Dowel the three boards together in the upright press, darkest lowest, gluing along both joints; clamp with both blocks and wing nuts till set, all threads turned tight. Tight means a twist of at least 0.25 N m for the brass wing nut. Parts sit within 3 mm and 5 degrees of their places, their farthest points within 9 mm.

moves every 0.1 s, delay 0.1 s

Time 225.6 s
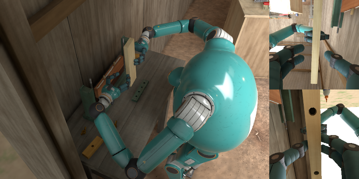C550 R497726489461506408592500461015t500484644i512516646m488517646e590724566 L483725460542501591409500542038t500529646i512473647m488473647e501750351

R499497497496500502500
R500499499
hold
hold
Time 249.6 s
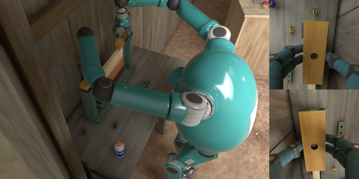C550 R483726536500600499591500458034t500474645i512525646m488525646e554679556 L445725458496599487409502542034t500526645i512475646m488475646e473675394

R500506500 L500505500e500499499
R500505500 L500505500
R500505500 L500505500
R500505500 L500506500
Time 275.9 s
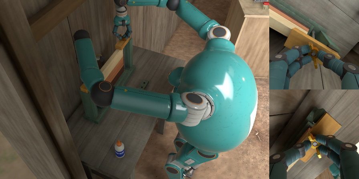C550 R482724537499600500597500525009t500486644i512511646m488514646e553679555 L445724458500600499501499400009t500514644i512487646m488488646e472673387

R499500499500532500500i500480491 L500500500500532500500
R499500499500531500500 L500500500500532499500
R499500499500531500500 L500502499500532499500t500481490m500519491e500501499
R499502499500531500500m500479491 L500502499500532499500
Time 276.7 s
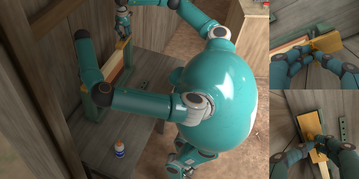C550 R483724537500600501581501441002t500491642i512509646m488513647e554678555 L445723458499600500422499438003t500509642i512488646m488491646e472675387

R498502499499532500500 L499502499499533499500e500500500
R498502500499532500500e500496499 L499502499499532499500
R498502500500531500500 L499502499500532499500
R498502500500531500500 L499503500500532499500
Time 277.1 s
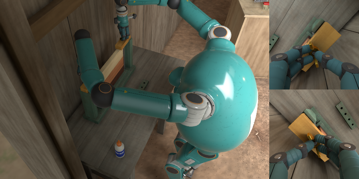C550 R483724537500600500546500411002t500491642i512509646m488513647e554677555 L445723458499600500402499481003t500510642i512488647m488491646e472675388

R498502500499532500500 L499503500499533499500
R498502500499530500500 L499503500499531499500
R498502500499522500500 L498503500500523499500
R498502501500516500500 L498503499500516500500
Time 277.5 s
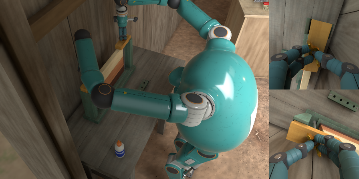C550 R483724537500600500503500400002t500491642i512508646m488513647e554676555 L446723458499600500403499526003t500510642i512487647m488492646e472676388

R499501500500498500500 L499501500500497500500
hold
hold
hold
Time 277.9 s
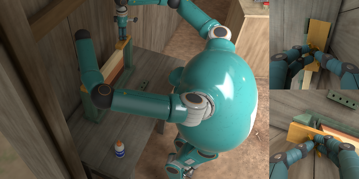C550 R483724536501600501498501400002t500491642i512507646m488513647e554676555 L446723458499600501405499530002t500509642i512487647m488493646e472677387

R498501501
R498501501500501500500
R498501501500508500500
R498501500499517500500
R498501500499521501500
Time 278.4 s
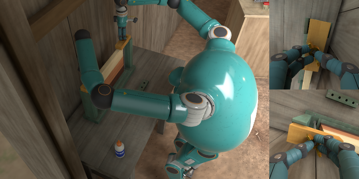C550 R483724536501600501490501400002t500491642i512507646m488514647e554676555 L446723458499600501405499530002t500509642i512487647m488493646e472677387

R498501500500521501500
R499500500500499500500 L499501500500500500500
hold
hold
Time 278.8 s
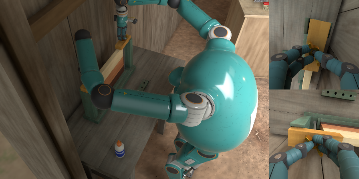C550 R484723536501600501477501403002t500490643i512505645m488515647e554675555 L446723458499600501405498530002t500509642i512487647m488493646e472677387

hold
hold
R498501501500496500500 L499501500500496500500
R498501501500491500500t500513493i500491495m500483492 L499501500500491500500t500486492i500517491m500512493
R498501500499489501500t500499499i500509501m500496496 L499501500500489499500t500500499i500502497m500497498
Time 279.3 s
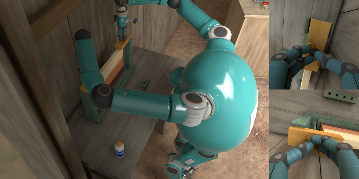C550 R484723536502600501484502401000t500491642i512501643m488514647e554675555 L446723458498600501403498526002t500509643i512488647m488493646e472677387

R498501501499489501500t500485502i500522503m500510499 L499501500499489499500t500515503i500488500m500484501
R498501501500488500500t500481503i500525503m500514500 L498501499499489500500t500519503i500484501m500480502
R498499501500489500500t500479504i500525504m500515501 L499499500500490500500t500521503i500484501m500483502
R499492500t500491502i500511502m500507501 L500492500500494500500t500510501i500492501
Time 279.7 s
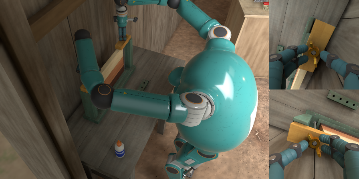C550 R483723537501600501498501400022t500480644i512517645m488521646e554676555 L445723458499600500401499512022t500520645i512480646m488481646e472677387

R501484499500498500500i500503501 L501483501500498500500t500502500i500498500m500497500
R501480499500499500500t500501500i500499500 L501480501
R500481499m500499500 L501481500
R499489500 L500489499
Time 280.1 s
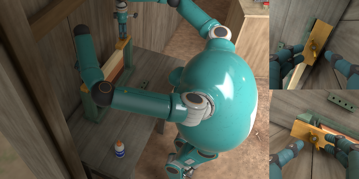C550 R483716536501600501504501400039t500471646i512528647m488528647e554673554 L445716458499600501400499506039t500529645i512473647m488473646e472674388

R500497500
hold
hold
R507498498t500496500i500504500m500504500 L507498494t500504500i500495500m500495500
R517495496t500490500i500510500m500511500 L515495486t500511500i500489500m500489500
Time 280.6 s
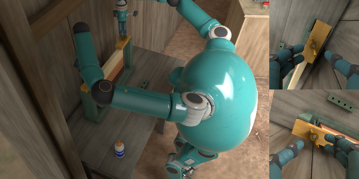C550 R483715536501600501504501400039t500471646i512528647m488527647e553672553 L445714458499600500400499506038t500529645i512473647m488473646e473673389

R533491494t500490500 L526491475t500510500e502493468
R546488492 L535489467e505491459
R553486490 L539488462e507491457
R551487490 L538488464e509492461
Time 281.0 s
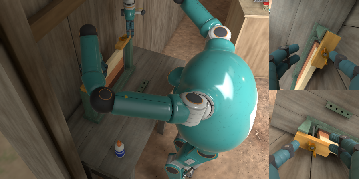C550 R496711534501600501504501400058t500462646i512537647m488537647e563670559 L455711449498600501400498506058t500538645i512463647m488463646e474670376

R538492493 L530491471
R523493496 L519493481
R510498498 L509498491
hold
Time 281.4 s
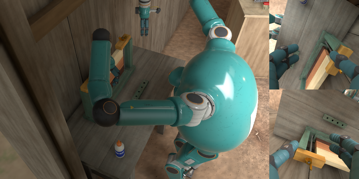C550 R512707531500600501504501400059t500461646i512537647m488538647e576667564 L468707437498600501400498506060t500539645i512462647m488462646e477668363

R500500500 L500500500
hold
hold
hold
